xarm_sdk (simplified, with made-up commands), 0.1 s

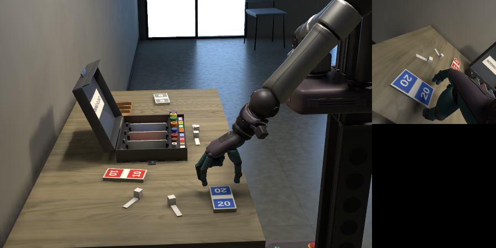R 385 350 39, 0 0 -100, 100 1 0, 72, tips 15 3 124, 24 90 125, 6 90 126, -10 40 66, -21 39 60. Base. Camera 529 1523 671, -4 -93 -37, -100 5 -1
arm.set_servo_cartesian([384.6, 349.7, 39.1, 179.8, -0.2, 90.7])
arm.set_gripper_position(634)
arm.move_thumb(14.7, 3.3, 124.1)
arm.move_index(23.5, 89.8, 125.2)
arm.move_middle(6.4, 90.1, 125.5)
arm.move_ring(-9.9, 40.3, 66.0)
arm.move_little(-21.4, 38.9, 59.5)
base.move(0.0, 0.0, 0.0)

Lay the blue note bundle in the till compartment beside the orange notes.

arm.set_servo_cartesian([385.7, 349.4, 21.5, 180.0, 0.4, 90.7])
arm.set_gripper_position(637)
arm.move_thumb(14.8, 3.0, 124.1)
arm.move_index(23.5, 90.0, 125.2)
arm.move_middle(6.3, 90.2, 124.7)
arm.move_ring(-9.9, 40.3, 65.8)
arm.move_little(-20.8, 38.9, 59.3)
base.move(-0.2, 0.1, 0.0)
